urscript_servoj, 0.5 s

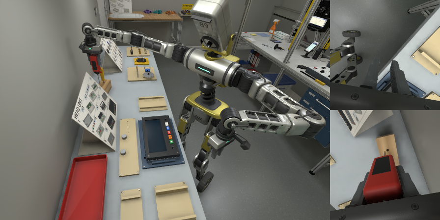R joints 106 70 -90 47 -97 105 -66, 410 -629 1123, 0 1 -100, 66 -75 -1, 42. L joints 88 69 -85 118 91 -93 -52, 380 290 1032, 0 0 -100, 98 -20 0, 21. Torso joints 472. Base. Camera 877 424 1645, -57 -51 -64, -70 72 5
servoj([1.8562, 1.2259, -1.5679, 0.8120, -1.6854, 1.8374, -1.1465]) # right
rq_move(158) # right
servoj([1.5404, 1.2048, -1.4840, 2.0568, 1.5884, -1.6283, -0.9155]) # left
rq_move(206) # left
set_torso([0.472])
set_base([0.000, 0.000, 0.0000])

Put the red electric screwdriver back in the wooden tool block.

servoj([1.7940, 1.2263, -1.5726, 0.7800, -1.6696, 1.7697, -1.1761]) # right
rq_move(181) # right
servoj([1.5407, 1.2059, -1.4840, 2.0570, 1.5885, -1.6282, -0.9162]) # left
set_base([0.000, 0.000, -0.0004])
